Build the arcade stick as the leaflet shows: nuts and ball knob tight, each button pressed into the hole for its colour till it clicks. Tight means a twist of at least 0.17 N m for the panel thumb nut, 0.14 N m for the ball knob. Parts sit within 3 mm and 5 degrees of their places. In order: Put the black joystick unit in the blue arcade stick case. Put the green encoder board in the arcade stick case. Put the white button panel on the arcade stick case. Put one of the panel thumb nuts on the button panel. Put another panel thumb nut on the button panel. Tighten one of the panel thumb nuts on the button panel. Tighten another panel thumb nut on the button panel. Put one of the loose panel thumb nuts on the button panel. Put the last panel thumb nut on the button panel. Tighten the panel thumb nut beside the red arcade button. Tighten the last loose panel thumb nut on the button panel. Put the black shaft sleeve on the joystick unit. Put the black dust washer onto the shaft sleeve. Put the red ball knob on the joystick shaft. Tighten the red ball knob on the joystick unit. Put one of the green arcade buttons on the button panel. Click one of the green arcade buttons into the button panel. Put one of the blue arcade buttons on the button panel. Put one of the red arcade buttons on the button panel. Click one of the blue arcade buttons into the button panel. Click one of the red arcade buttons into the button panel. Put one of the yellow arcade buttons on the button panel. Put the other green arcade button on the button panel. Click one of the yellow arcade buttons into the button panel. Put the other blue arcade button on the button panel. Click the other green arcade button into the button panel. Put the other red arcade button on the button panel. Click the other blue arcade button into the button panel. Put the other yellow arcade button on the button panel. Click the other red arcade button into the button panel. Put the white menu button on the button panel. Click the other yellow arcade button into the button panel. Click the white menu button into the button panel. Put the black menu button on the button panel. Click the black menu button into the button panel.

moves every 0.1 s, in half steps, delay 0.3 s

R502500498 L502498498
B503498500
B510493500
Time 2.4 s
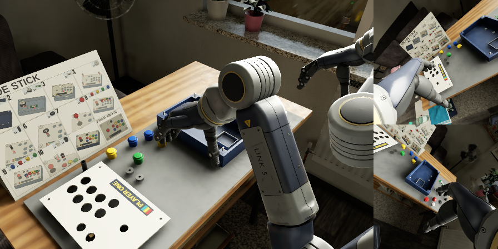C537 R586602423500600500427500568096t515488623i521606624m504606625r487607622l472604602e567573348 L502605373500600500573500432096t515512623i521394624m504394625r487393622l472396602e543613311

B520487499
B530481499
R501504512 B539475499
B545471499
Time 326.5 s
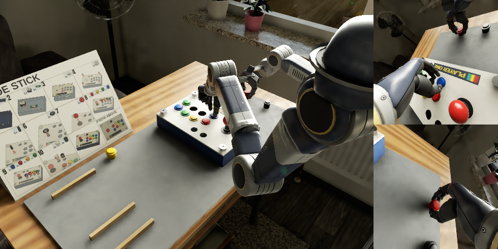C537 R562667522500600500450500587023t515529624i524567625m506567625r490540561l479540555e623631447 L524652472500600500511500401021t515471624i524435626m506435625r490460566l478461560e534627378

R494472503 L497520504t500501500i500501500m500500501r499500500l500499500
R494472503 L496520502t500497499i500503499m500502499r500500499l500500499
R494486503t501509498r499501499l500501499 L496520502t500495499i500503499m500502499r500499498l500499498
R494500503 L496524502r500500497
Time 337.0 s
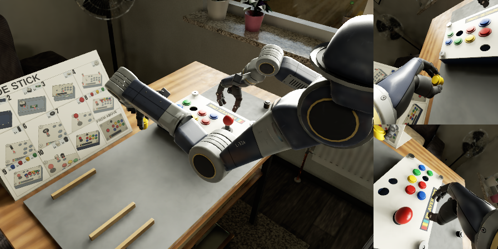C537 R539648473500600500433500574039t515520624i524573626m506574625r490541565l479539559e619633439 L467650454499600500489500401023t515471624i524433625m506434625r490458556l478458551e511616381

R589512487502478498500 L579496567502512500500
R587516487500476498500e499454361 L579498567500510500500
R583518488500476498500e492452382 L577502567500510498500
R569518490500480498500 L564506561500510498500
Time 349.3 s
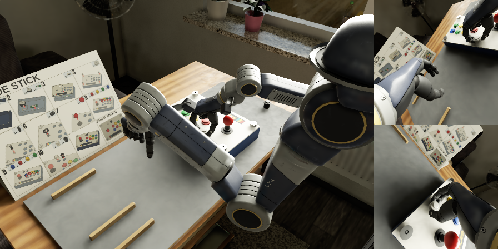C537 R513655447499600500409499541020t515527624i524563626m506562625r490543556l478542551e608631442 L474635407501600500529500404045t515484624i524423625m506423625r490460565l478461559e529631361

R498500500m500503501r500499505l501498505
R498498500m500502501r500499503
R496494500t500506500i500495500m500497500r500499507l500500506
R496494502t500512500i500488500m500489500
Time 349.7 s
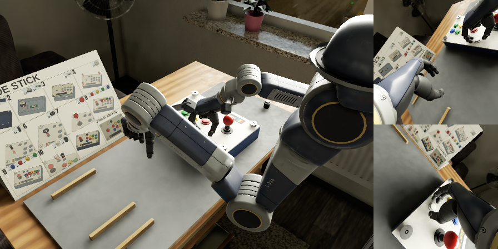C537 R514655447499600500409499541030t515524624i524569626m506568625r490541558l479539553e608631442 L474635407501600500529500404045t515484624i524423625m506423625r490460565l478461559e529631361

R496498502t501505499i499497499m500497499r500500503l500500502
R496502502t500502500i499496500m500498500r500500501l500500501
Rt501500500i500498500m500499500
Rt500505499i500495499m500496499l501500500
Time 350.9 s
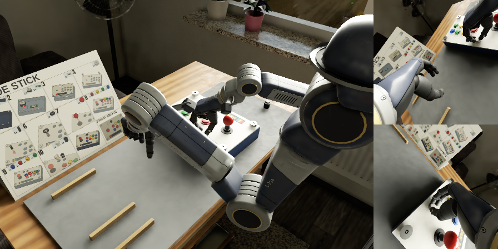C537 R513655447499600500409499541009t515535624i524557625m507560625r490541565l478539559e608631442 L474635407501600500529500404045t515484624i524423625m506423625r490460565l478461559e529631361

Rt501505499i500497499m500498499r500500497l500500498
Rl500500498
R498522502
R498518502r499501499
R498496502t501501500i500503500m500502500r499501500l501500501
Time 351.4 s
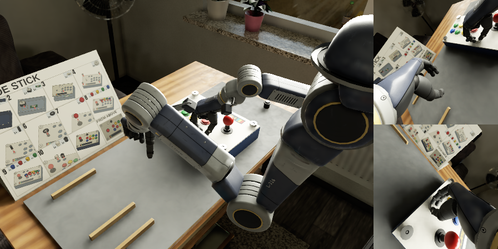C537 R513655447498600500409498541007t515535624i523555625m506558624r490541562l479540556e608631442 L474635407500600500529500404045t515484624i524423625m506423625r490460565l478461559e529631361

R500466504t500491501i501512501m500510501r500500502l501499502
R512436517500496500500t500484501i500518501m500515501r500499505l501498503 L496502502
R530424529500494500500t500485500i500515500r500499505l500499503
R550440546500494498500r500500502
R563460559500494498500t500497500r500500501
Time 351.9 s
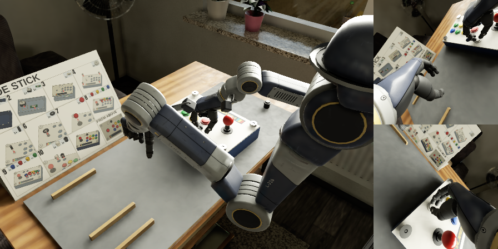C537 R514653447500600500409500541006t515537624i524556625m506559624r490541561l479540555e607631443 L473635407500600500529500404045t515484624i524423625m506423625r490460565l478461559e529631362

R570478566500494498500l500500501
R573490570500494498500
R573500572500494498500
R573506570
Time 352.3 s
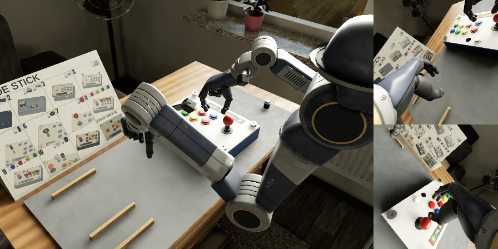C537 R524637457499600500407499537039t515520624i524574625m507574626r490540565l479539559e609631444 L473634407500600500529500404045t515484624i524423625m506423625r490460565l478461559e529631361

R573512570500496498500
R573516570500494498500
R573520570500494498500
R573526570500494498500
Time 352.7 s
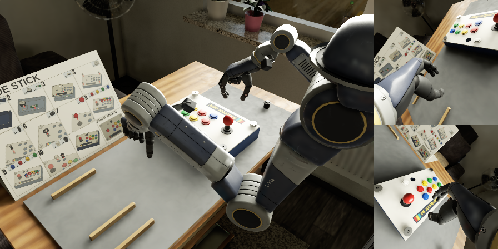C537 R541635472499600500406499534039t515520624i524574625m507574626r490540566l478539559e616633440 L473635407500600500529500404045t515484624i524423625m506423625r490460565l478461559e529631361

R571530570500494500500
R571532568500496500500
R570538566500496498500
R566544565500494498500
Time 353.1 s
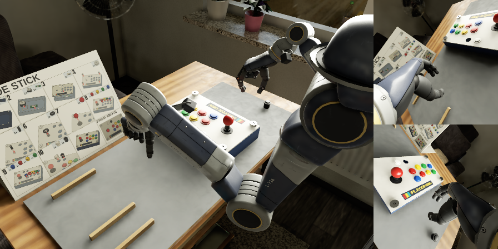C537 R556638485500600500405500530039t515520624i524574625m507574626r490540566l478539559e618633437 L473635407500600500529500404045t515484624i524423625m506423625r490460565l478461559e529631361

R553546552
R537544538502498500500
R519540522
R505534509500498500500
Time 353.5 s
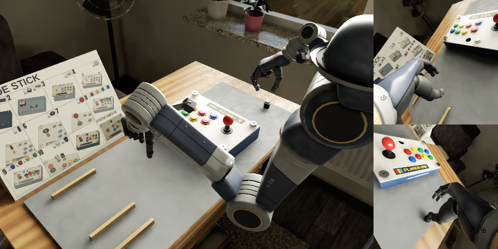C537 R572645499501600500404501526039t515520624i524574625m507574626r490540566l478539559e619633439 L474634407500600500529500404045t515484624i524423625m506423625r490460565l478461559e529631361

R497522504
R497514504
hold
hold
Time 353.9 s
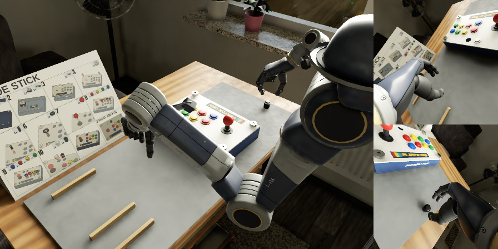C537 R580655506500600500403500524039t515520624i524574625m507574626r490540566l478539559e620633439 L474634407500600500529500404045t515484624i524423625m506423625r490460565l478461559e529631361

hold
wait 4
R497522504
R497540506498502500500
R497548504
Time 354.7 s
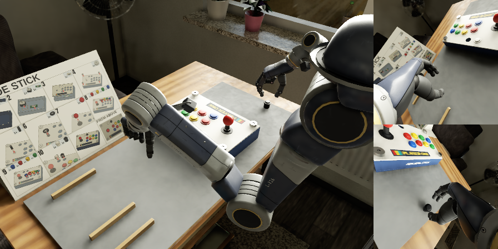C537 R580656506500600500403500524039t515520624i524574625m507574626r490540566l478539559e620633439 L474635407500600500529500404045t515484624i524423625m506423625r490460565l478461559e529631361

R497546504
R497534504
R498522504t500504500i500496500m500495500
R498514502t500512500i500488500m500488500
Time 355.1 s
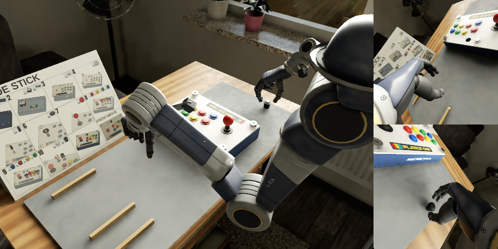C537 R579663506501600499403501525039t515520624i524574625m507574626r490540566l478539559e620633437 L474635407500600500529500404045t515484624i524423625m506423625r490460565l478461559e529631361

R498508502500502502500
Rt500504499i500499500m500498499
R497504504500500500500t500499500i500497500m500498500
R497506504t500502499m500497499
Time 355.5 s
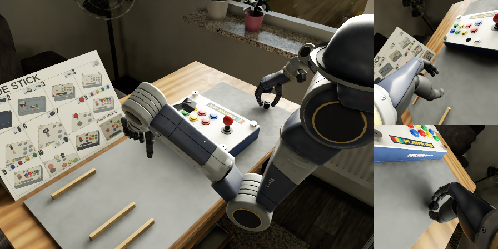C537 R579667506500600499403501525030t515524624i524569625m507568626r490540566l478539559e620633436 L474635407500600500529500404045t515484624i524423625m506423625r490460565l478461559e529631361

Rt501507499i499494499m500494499r500500498l501501498
Rt501510498i499495499m499494498r500500497
R498504502i499496498r500500497l501501497
R498498502t500510497i499495498m500495498r500500497
